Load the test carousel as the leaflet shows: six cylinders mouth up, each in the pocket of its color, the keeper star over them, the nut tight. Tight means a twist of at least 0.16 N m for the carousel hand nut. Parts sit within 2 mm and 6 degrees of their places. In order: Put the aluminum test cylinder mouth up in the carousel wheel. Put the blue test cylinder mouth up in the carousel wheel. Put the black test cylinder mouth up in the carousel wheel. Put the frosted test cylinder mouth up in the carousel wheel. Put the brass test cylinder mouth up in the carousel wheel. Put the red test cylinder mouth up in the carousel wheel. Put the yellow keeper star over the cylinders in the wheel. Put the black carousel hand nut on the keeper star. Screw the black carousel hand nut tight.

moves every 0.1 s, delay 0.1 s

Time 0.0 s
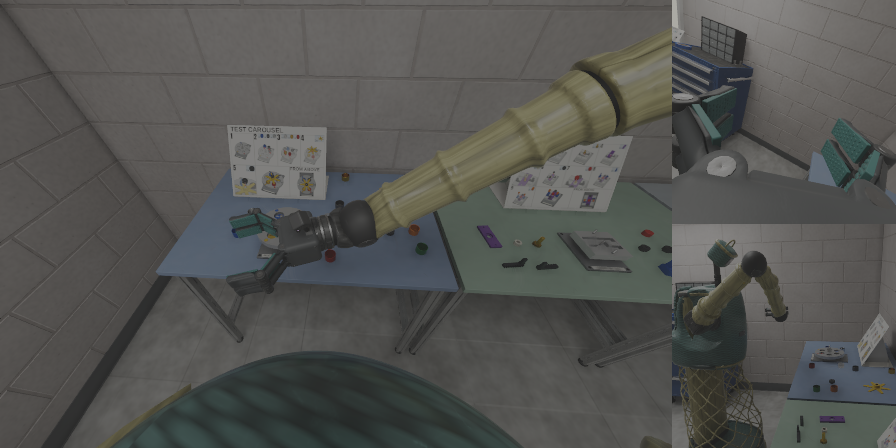C545 R453582309404507474474496596112e600500308

hold
B500500505
B500500516
B500500532
R498500500 B500500546
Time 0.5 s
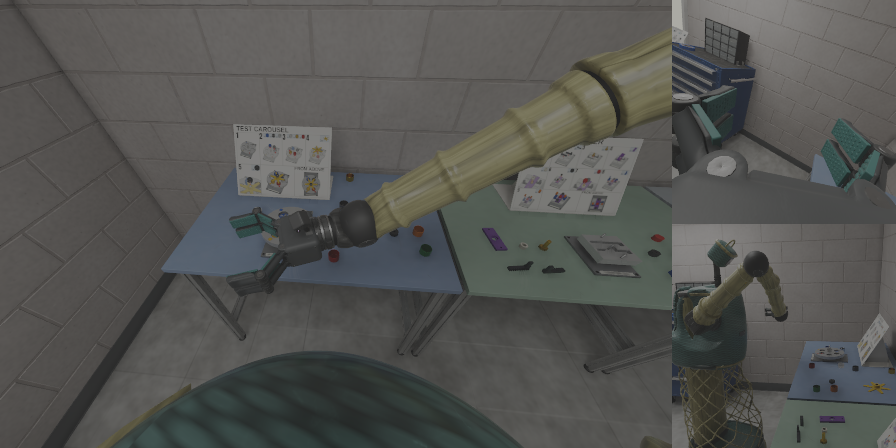C545 R453582310404507474474496596112e601500307

B500500557
B500500566
R499500500 B500500570
B500500569
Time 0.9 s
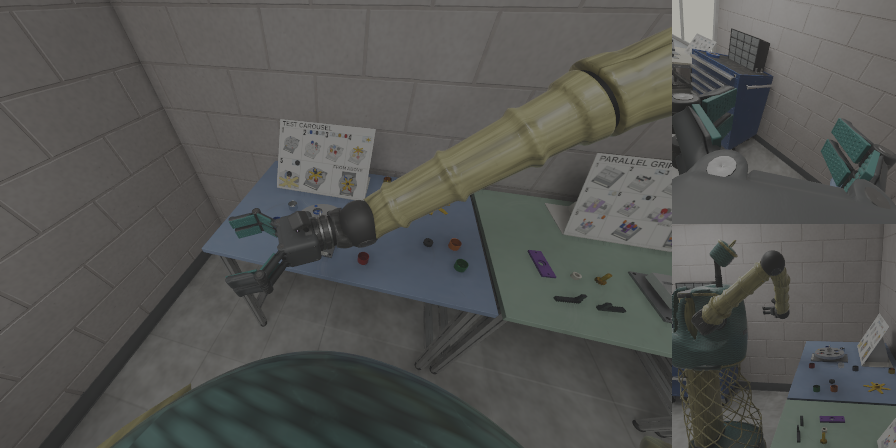C545 R453582309404507474474496596112e602500305

B500500564
B500500557
B500500545
B500500530
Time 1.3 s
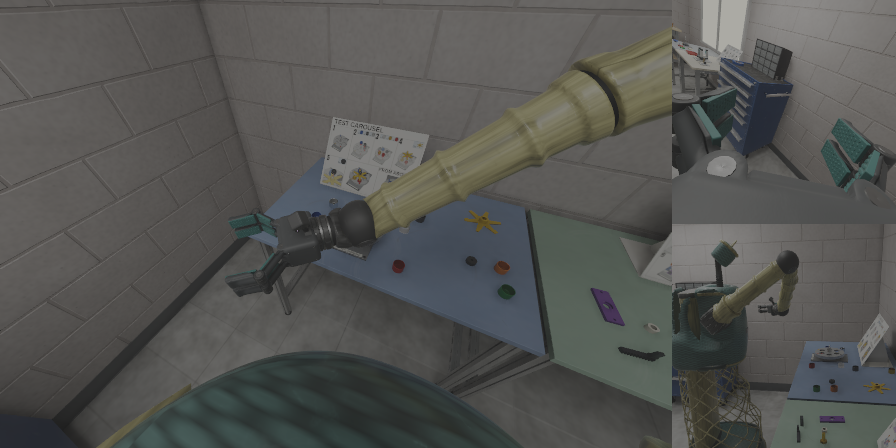C545 R453582309404508474474496596112e600500308

R501500500 B500500514
R502500500
hold
hold
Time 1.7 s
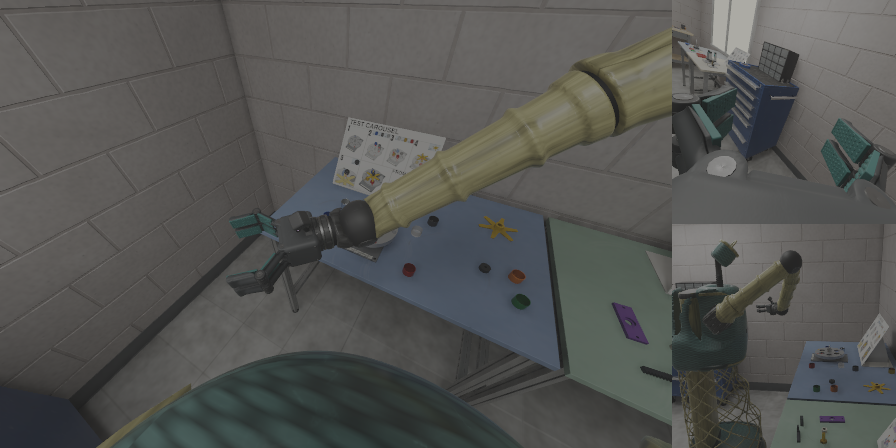C545 R453582310404507474474496596112e600500309

hold
B500500500
R500503503499501499500
R499508508498502496500e497501502
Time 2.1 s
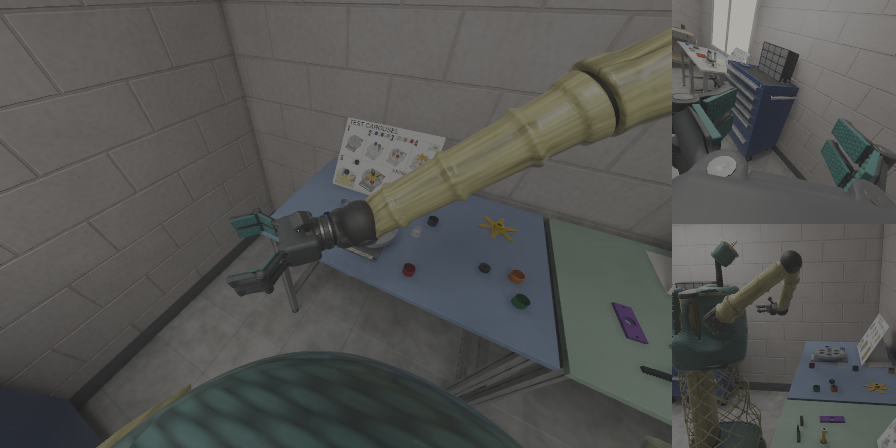C545 R453582310404508474474497597112e600500309

R497515515497502493500e495501504
R497522523496504490500e493502505
R498529530495506487500e491503506
R499534537494508485500e489503508
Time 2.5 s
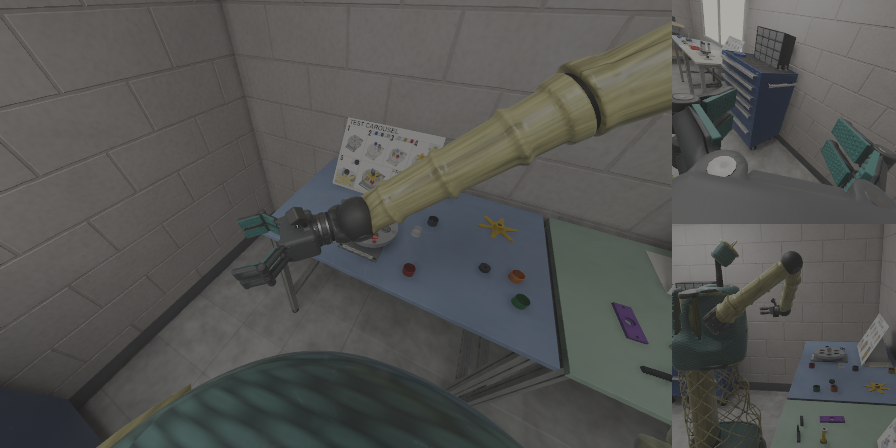C545 R452590318404518479479505598112e598501310

R501538543493511483500e487503509
R503542550493514481500e486504509
R507544556493517481500e485505510
R512545561493520480500e483505510
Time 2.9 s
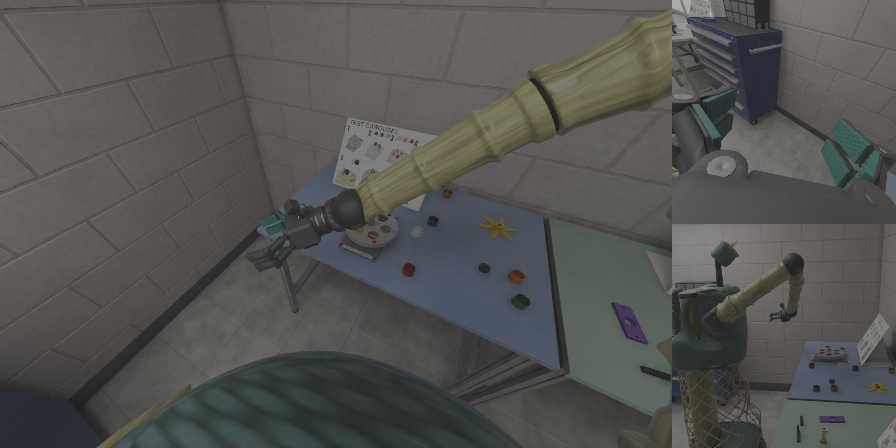C545 R453607338409540491499518598112e593503315

R516545566493522480500e483506511
R520543570494525481500e482508511
R525539573496527482500e482509511
R529534573498529484500
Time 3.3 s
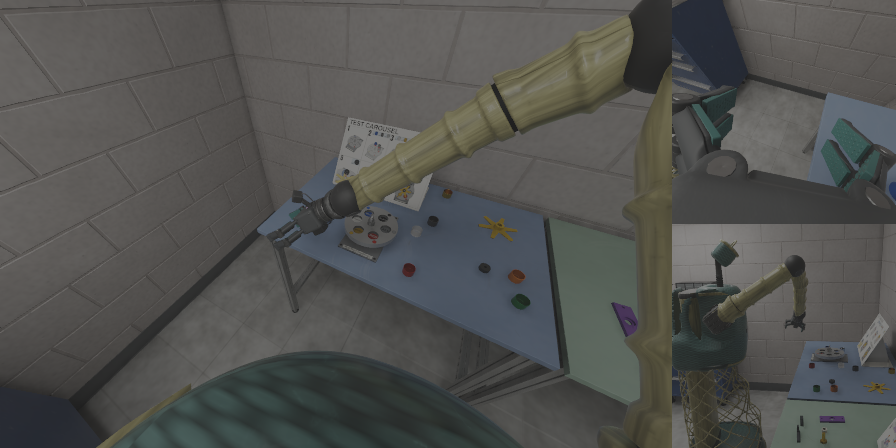C545 R461627367425564514537524590112e584506319

R531527572501530487500
R533522570502529488500e484510510
R533515566504528490500e480507509
R531508561506527493500e485509508
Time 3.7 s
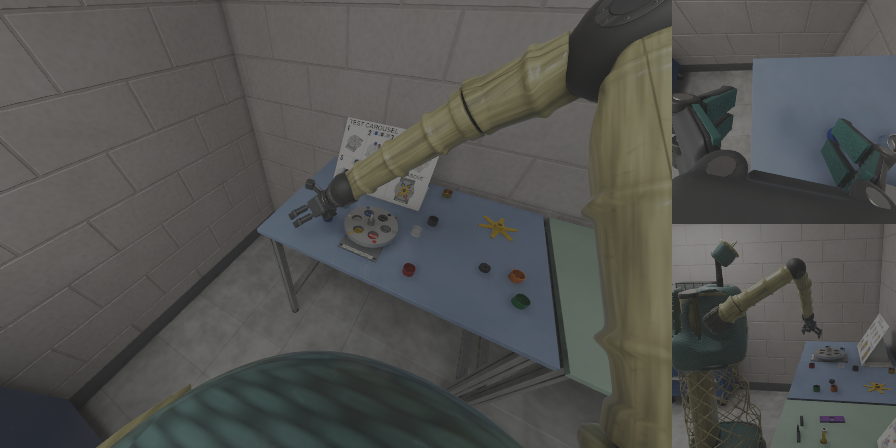C545 R475638398450576541574514566112e575509324

R530503555507526495500e488510508
R529500549508523496500e488509507
R524496542508520498500e490508506
R519495534508516499500e491507505
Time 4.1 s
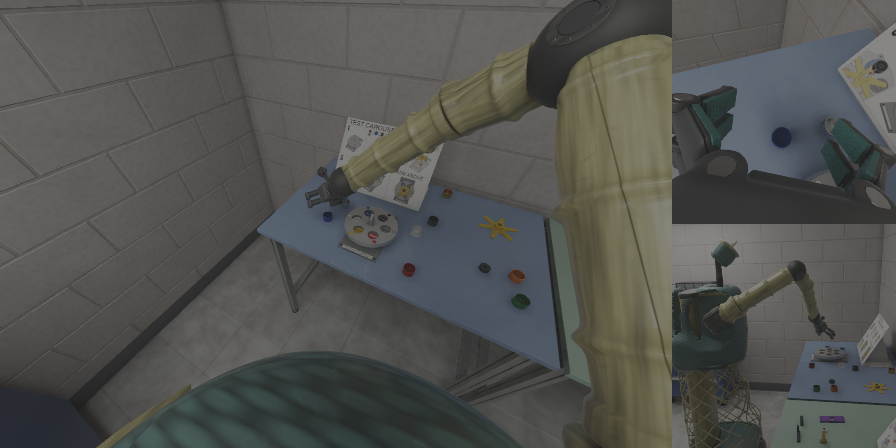C545 R489639424475573564594503533112e567513328

R516495526507513499500e492505504
R512495518505509499500e495504503
R506496511503505500500e497502502
R502498504502503500500
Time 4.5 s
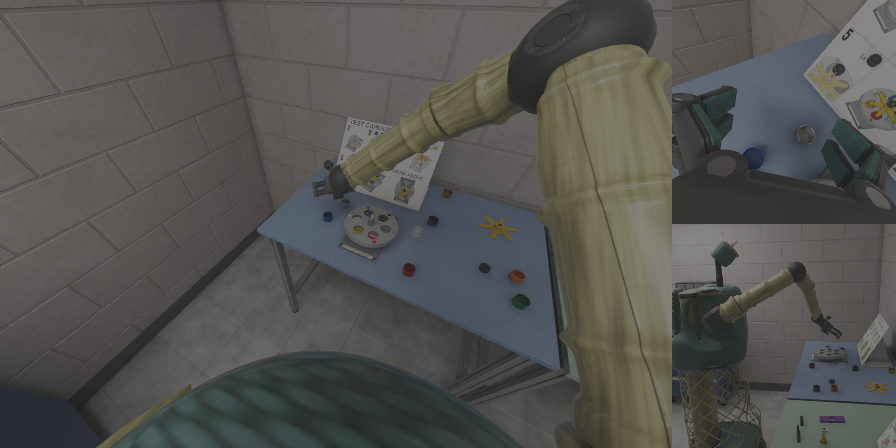C545 R494638432485568571598500520112e565515329

hold
hold
hold
R509502506500500500460
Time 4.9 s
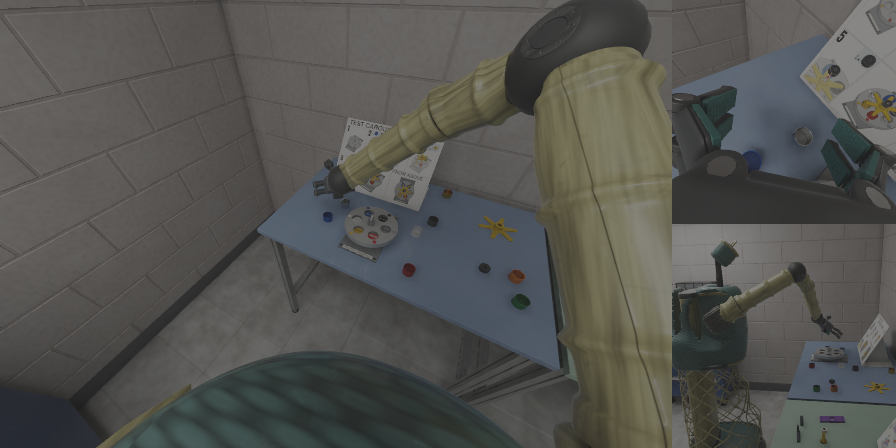C545 R494638432486567573598500519112e565515329

R519506512500500500460
R530511518500500500460
R534516521500500500465
R524519515
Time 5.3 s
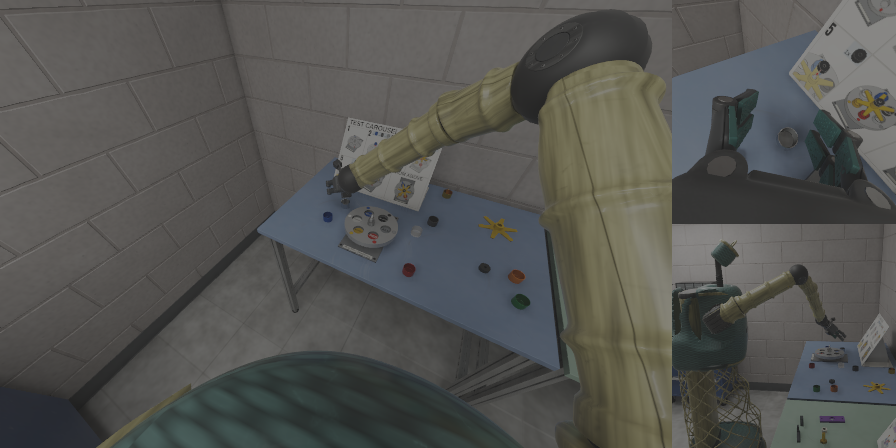C545 R504641439487567573598500518065e569519330

R510520506
R502512501e503511504
Re499502501
hold
